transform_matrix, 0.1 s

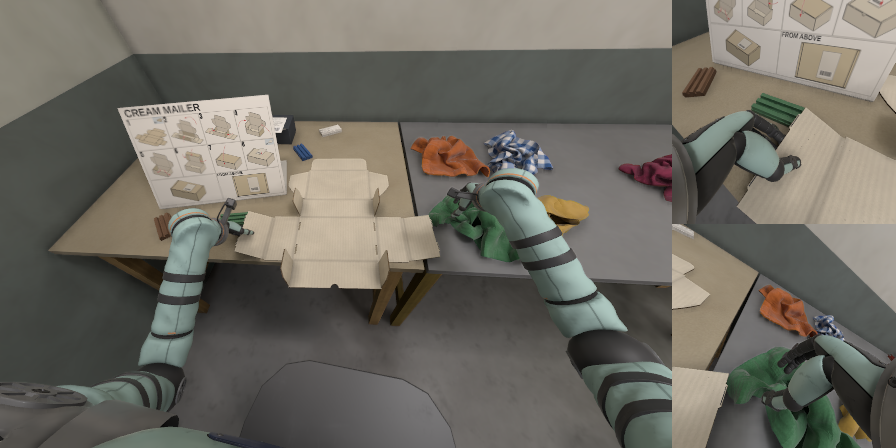R 609 -230 81, 10 16 -98, 95 -31 4, 38, tips 13 14 105, 17 64 106, 3 64 105. L 476 344 28, 38 -49 -79, -40 -85 33, 2, tips 15 -28 103, 17 -47 104, 3 -37 101. Base. Head 10 44. Camera 153 13 552, 59 13 -80, 17 -98 -3
right matrix: 0.297 0.950 0.095 0.609 0.937 -0.309 0.164 -0.230 0.185 0.040 -0.982 0.081; gripper: 0.038; thumb: 0.013 0.014 0.105; index: 0.017 0.064 0.106; middle: 0.003 0.064 0.105
left matrix: 0.835 -0.399 0.378 0.476 -0.188 -0.854 -0.485 0.344 0.516 0.334 -0.789 0.028; gripper: 0.002; thumb: 0.015 -0.028 0.103; index: 0.017 -0.047 0.104; middle: 0.003 -0.037 0.101
base: 0.000 0.000 0.000
head: 0.174 0.767

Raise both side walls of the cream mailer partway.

right matrix: 0.456 0.874 0.166 0.583 0.838 -0.485 0.251 -0.213 0.300 0.025 -0.954 0.079; index: 0.018 0.065 0.105
left matrix: 0.835 -0.401 0.376 0.475 -0.198 -0.858 -0.474 0.346 0.513 0.322 -0.796 0.025; gripper: 0.000; thumb: 0.006 -0.050 0.093; index: 0.017 -0.036 0.099; middle: 0.004 -0.033 0.098
